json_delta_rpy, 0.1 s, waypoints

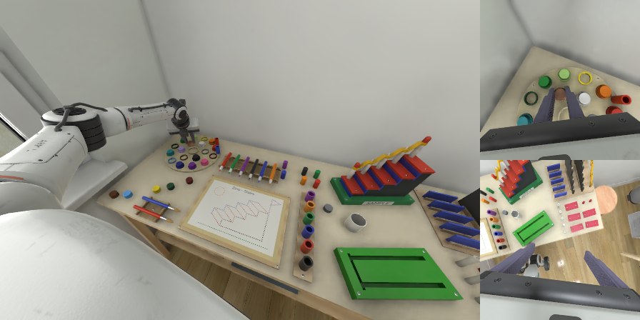R 325 -422 1106, 17 -4 -98, -26 -97 -1, 128. L 612 592 784, 36 30 -88, 65 -76 1, 26. Base. Head 29 43. Camera 139 36 1277, 64 35 -68, 48 -88 0

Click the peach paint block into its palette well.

{"right": {"position": {"x": 3.0, "y": 2.8, "z": 0.7}, "rotation": {"roll": -0.1, "pitch": 0.7, "yaw": 0.6}}, "left": {"position": {"x": -1.9, "y": 0.1, "z": -12.8}, "rotation": {"roll": -1.3, "pitch": 1.7, "yaw": -0.4}, "grip": 0.00}, "base": {"forward": 0.1, "left": 0.0, "turn_left": 0.0}, "head": {"pan": -0.1, "tilt": 0.0}}
